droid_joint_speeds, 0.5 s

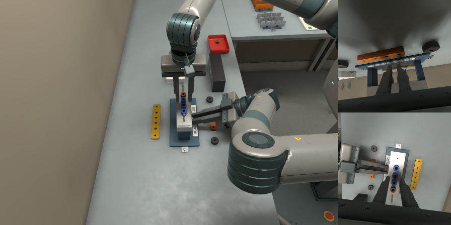R joints 110 16 -102 86 -71 86 -23, 634 -31 147, 0 0 -100, 100 0 0, 31. L joints 96 9 -119 129 23 -96 123, 592 -24 32, 86 -12 -50, 14 99 0, 16. Torso joints 552. Base. Camera 647 477 729, 5 -61 -79, -100 -1 -5

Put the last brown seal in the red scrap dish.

[-0.06, 0.12, -0.05, 0.12, -0.08, -0.07, -0.02, 0.76, -0.01, -0.11, 0.05, -0.28, 0.06, 0.15, -0.09, 0.87, 0.002, 0.000, 0.000, 0.000]
